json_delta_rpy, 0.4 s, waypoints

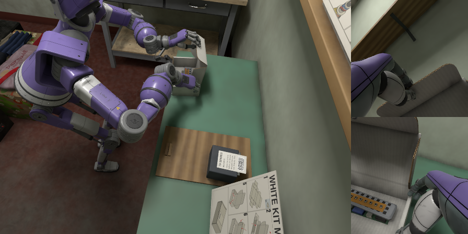R 539 -54 843, 3 43 -90, 99 -12 -2, 72, tips 15 3 124, 21 90 126, 4 90 125, -13 92 122. L 594 62 991, 91 -8 -41, -41 3 -91, 0, tips 15 -43 124, 21 -54 125, 5 -54 126, -12 -55 122. Base. Camera 375 -833 1674, 9 58 -81, 99 -9 5

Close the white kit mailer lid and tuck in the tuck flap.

{"right": {"position": {"x": -0.5, "y": 2.2, "z": -8.9}, "rotation": {"roll": -0.3, "pitch": -0.1, "yaw": -0.3}, "grip": 0.74, "thumb": {"thumb_x": 0.5, "thumb_y": 2.5, "thumb_z": 0.0}, "index": {"index_x": -0.6, "index_y": 0.8, "index_z": 0.0}, "middle": {"middle_x": 0.0, "middle_y": -0.4, "middle_z": 0.0}, "ring": {"ring_x": 0.0, "ring_y": -0.2, "ring_z": 0.0}}, "left": {"position": {"x": -2.0, "y": 0.2, "z": -32.0}, "rotation": {"roll": -0.4, "pitch": -3.9, "yaw": 0.3}, "thumb": {"thumb_x": 5.3, "thumb_y": -33.5, "thumb_z": -18.8}, "index": {"index_x": -1.2, "index_y": 20.9, "index_z": -9.9}, "middle": {"middle_x": 0.3, "middle_y": 15.0, "middle_z": -8.5}, "ring": {"ring_x": 0.1, "ring_y": 7.6, "ring_z": -4.3}}, "base": {"forward": 0.0, "left": -0.1, "turn_left": 0.0}}
